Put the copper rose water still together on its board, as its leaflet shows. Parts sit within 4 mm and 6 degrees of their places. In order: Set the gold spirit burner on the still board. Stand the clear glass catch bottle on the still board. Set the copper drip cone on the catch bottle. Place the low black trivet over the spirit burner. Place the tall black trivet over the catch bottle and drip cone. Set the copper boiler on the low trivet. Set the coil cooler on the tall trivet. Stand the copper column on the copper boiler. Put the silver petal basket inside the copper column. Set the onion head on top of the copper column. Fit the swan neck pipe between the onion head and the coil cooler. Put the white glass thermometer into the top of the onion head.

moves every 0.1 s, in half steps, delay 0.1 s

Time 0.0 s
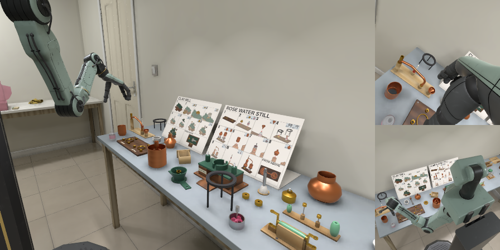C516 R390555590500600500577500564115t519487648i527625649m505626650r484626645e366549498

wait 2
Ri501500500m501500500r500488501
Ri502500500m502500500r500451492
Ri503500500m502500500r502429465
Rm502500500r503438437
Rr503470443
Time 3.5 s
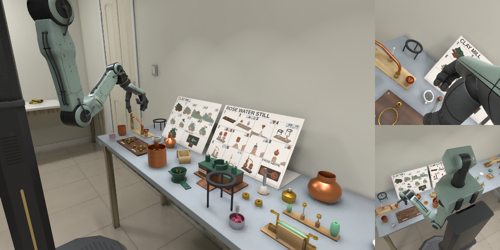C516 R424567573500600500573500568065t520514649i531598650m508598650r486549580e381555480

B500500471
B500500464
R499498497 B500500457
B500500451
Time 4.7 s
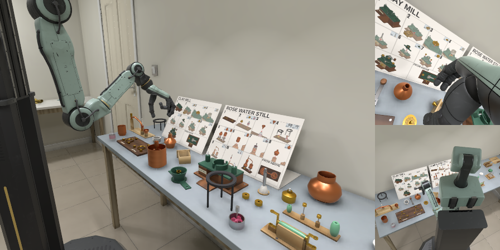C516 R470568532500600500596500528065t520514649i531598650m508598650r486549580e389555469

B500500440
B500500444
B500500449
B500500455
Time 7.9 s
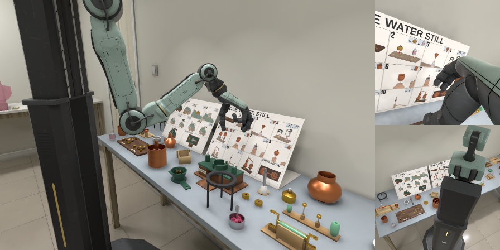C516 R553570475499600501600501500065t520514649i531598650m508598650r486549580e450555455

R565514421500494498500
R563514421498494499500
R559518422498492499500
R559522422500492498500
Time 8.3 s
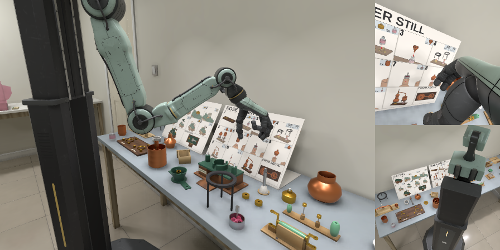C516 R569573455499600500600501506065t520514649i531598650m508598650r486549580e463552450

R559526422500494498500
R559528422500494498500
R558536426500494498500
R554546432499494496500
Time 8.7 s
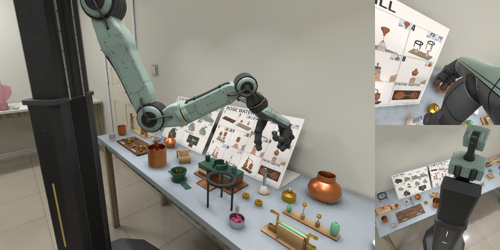C516 R581579440499600501599501511065t520514649i531598650m508598650r486549580e472548445

R546564442497494497500
R536576454498494499500
R524580470500496498500
R513576485500496498500
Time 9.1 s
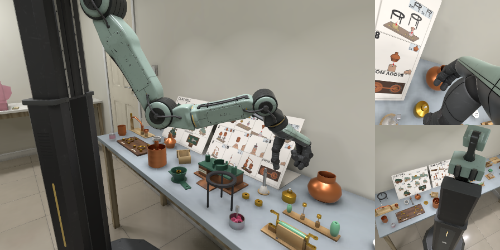C516 R592594426499600500599501516065t520514649i531598650m508598650r486549580e481543438

R505558495
R502538500
R499518502
hold
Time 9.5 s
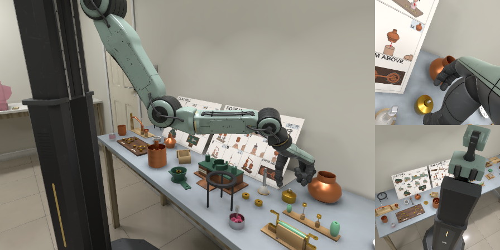C516 R593605424499600500598501518065t520514649i531598650m508598650r486549580e482543438

hold
hold
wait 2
R502500500
R502500501
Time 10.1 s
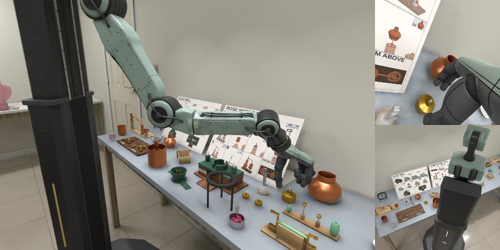C516 R593605424500600500598500518065t520514649i531598650m508598650r486549580e482543438

hold
R500500500
hold
hold
R498512500
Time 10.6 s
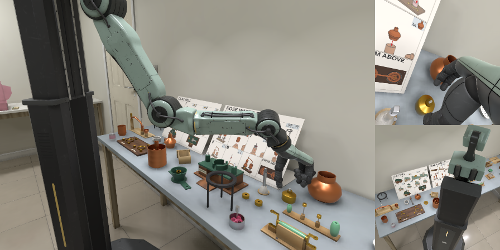C516 R593605424500600500598500518065t520514649i531598650m508598650r486549580e482543438

R497526503
R497542503
R498550500
R500540500
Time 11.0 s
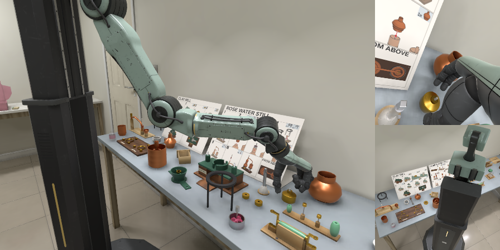C516 R593614425500600500598500518065t520514649i531598650m508598650r486549580e482543438

R500524500500500498500
R500512500
hold
hold
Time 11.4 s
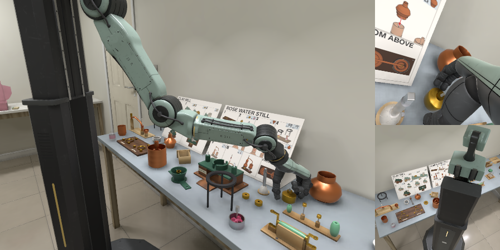C516 R593617425500600500598500518065t520514649i531598650m508598650r486549580e483542437

Rt500502500i500498500m500498500
Rt500506500i500495500m500495500
Rt500509500i500492500m500492500
Rt500511500i500490500m500490500
Rt500511500i500489500m500489500
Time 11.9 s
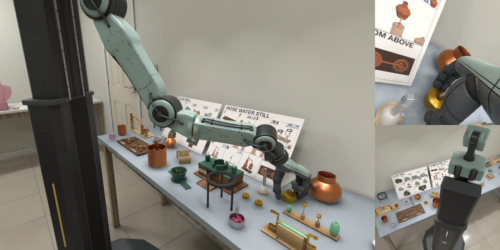C516 R593617425500600500598500518049t520522649i531591650m508590650r486549580e483542438

Rt500500499i500499500m500499500
Rt500505499i500497499m500498499r500500498
Rt501513497i499495498m500495498r500500496
R500498500t501518497i499491499m500491498
R500490500t501516497i499492499r500500497
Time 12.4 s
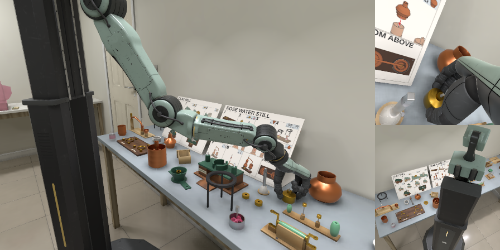C516 R593617425500600500598500518040t520527648i531586649m508587649r486549577e483542438

R500482500i499491499m500491498r500500497
R500476500t501516497r500500497
R500472500i499491498r500501497
R500482500r500501497
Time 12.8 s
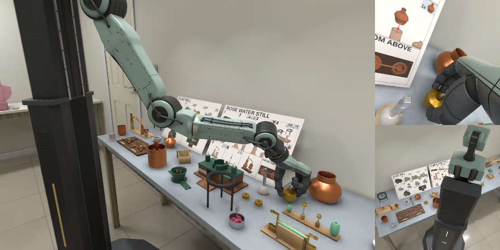C516 R593614425501600500598499518039t520527648i531585650m508586650r486549574e482543438

hold
Rr500501497
hold
R500496500r500501497
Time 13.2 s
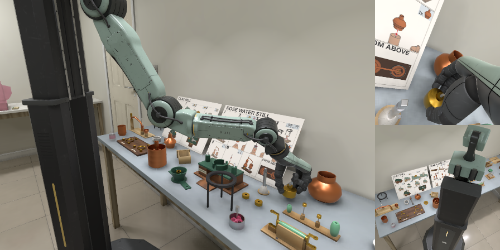C516 R593612425500600500598500518039t520527648i531585650m508586650r486551569e482543438

R498484500
R498468500
R495442505
R491420513500498500500
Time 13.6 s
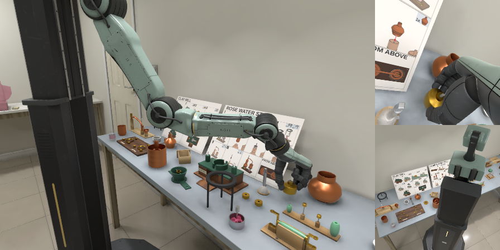C516 R592604425501600500598499518039t520527648i531585650m508586650r486551568e480544438

R479408526500494502500
R470406538500490502500
R458418555500488502500
R448434568500486502500
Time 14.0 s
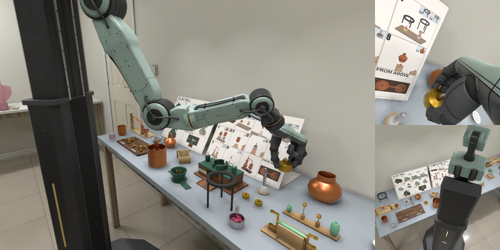C516 R587587431501600500597499523039t520527648i531585650m508586650r486551568e477546440

R441454578500484502500
R436470585500482502500
R432482586500478502500
R430488587502476501500
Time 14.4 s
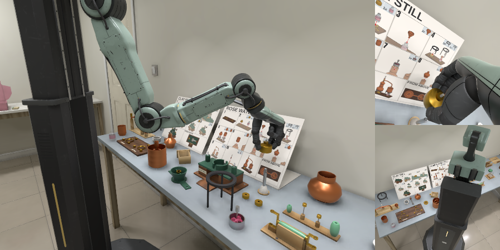C516 R572577451501600499593499537039t520527648i531585650m508586650r486551568e465551447

R428492585503476503500
R425494584501476504500
R425494582500476502500
R423496582500476502500
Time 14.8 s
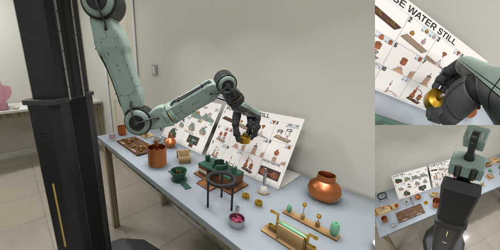C516 R556575469501600499585500553039t520527648i531585650m508586650r486551568e454554451

R421498581502476501500
R418500579502476501500
R417500575500476502500
R417502573500476502500
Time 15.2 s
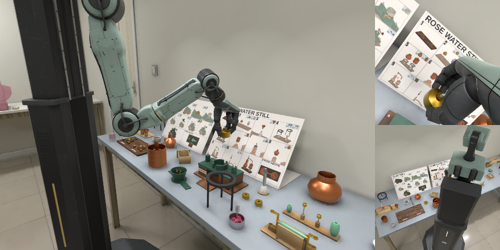C516 R540575484501600499576500565039t520527648i531585650m508586650r486551568e445555452

R417504573502476501500
R415504574502476501500
R415502574500476502500
R417502573500476502500
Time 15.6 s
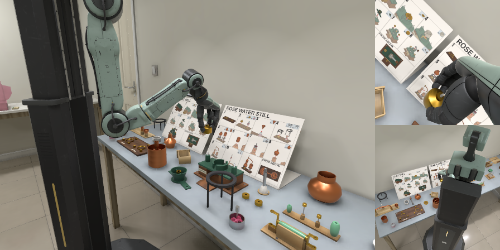C516 R522575500501600499563500577039t520527648i531585650m508586650r486551568e433556451

R417504573502476501500
R414504572502478501500
R412502572502476501500
R415504574503476503500
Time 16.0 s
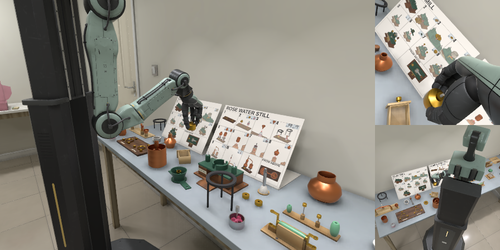C516 R501576518502600499547500588039t520527648i531585650m508586650r486551568e426556446

R414506572503476503500
R414508570502476501500
R412512570502476501500
R412516569500476502500
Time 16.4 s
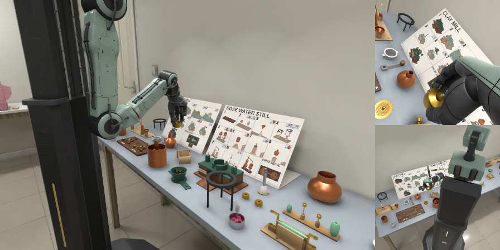C516 R482578533501600499531500595039t520527648i531585650m508586650r486551568e427555443

R411520567500476502500
R411522565502476501500
R410526561502476501500
R409530559502476501500
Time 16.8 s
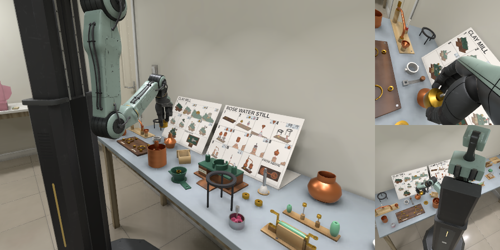C516 R462582547502600499513501599039t520527648i531585650m508586650r486551568e430556444

R409534557503478503500
R408538555503478503500
R410542552502480501500
R410542552500482502500
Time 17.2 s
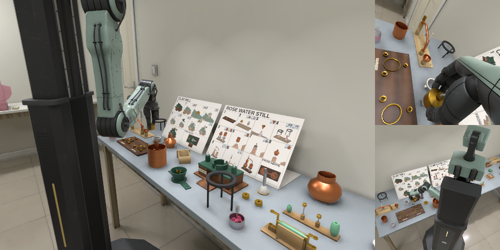C516 R442591559502600499497501600039t520527648i531585650m508586650r486551568e433556448

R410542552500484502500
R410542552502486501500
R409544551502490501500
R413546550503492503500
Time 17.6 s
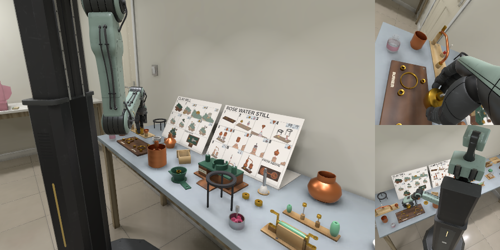C516 R425599569502600499488501599039t520527648i531585650m508586650r486551568e434556454

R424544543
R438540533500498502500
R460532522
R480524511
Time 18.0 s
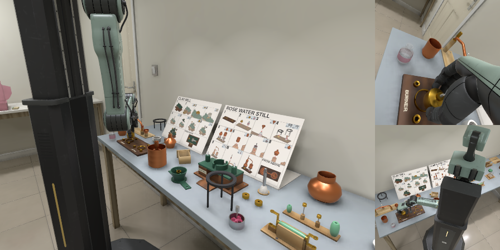C516 R410608577501600499485501599039t520527648i531585650m508586650r486551568e432555463

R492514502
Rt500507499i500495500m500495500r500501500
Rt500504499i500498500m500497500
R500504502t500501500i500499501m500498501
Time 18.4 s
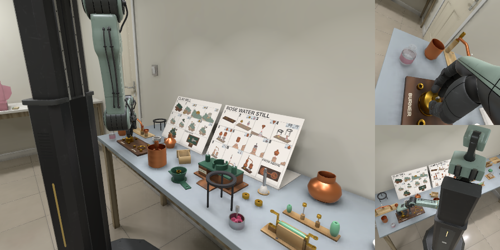C516 R408610578501600500485500599016t521540646i530575648m508576647r486552568e431555465

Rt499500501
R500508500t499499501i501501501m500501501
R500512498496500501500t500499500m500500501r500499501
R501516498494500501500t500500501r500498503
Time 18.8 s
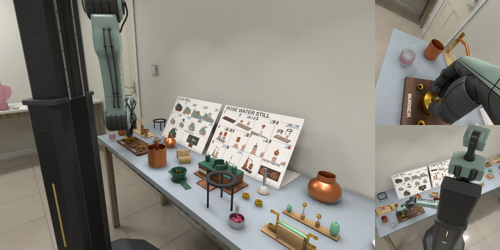C516 R408610578501600500485500599020t519537648i530576649m508577648r486552568e431555465

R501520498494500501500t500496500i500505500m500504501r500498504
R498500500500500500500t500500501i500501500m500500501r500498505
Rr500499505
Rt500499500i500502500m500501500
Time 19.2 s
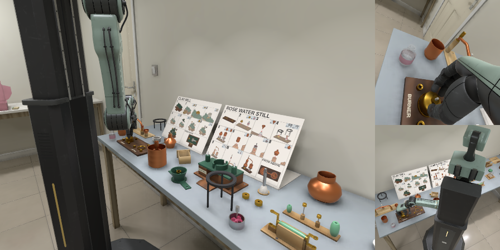C516 R408610579500600499485501599025t519534649i531578649m508578649r486549573e431555465

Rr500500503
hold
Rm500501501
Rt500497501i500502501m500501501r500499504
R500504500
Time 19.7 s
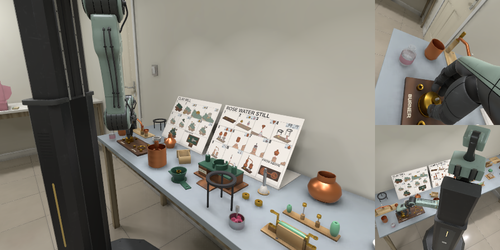C516 R408610579500600499485501599029t519533648i531580649m508581650r486549576e431555466

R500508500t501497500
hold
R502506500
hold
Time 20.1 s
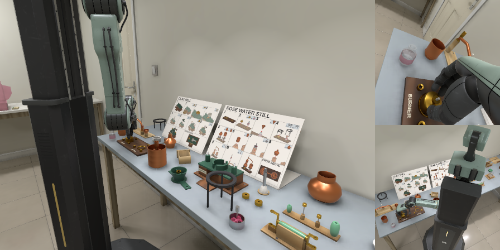C516 R408611579500600499485501599032t519530648i531582650m508581650r486548580e431555466

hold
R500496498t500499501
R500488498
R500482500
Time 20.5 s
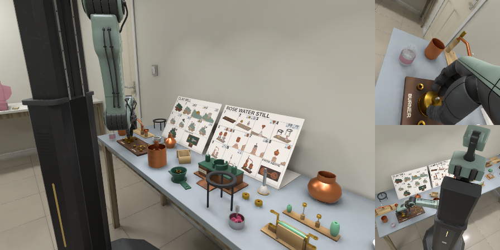C516 R408610579500600499485501599033t520530648i531582650m508581650r486548580e431555466

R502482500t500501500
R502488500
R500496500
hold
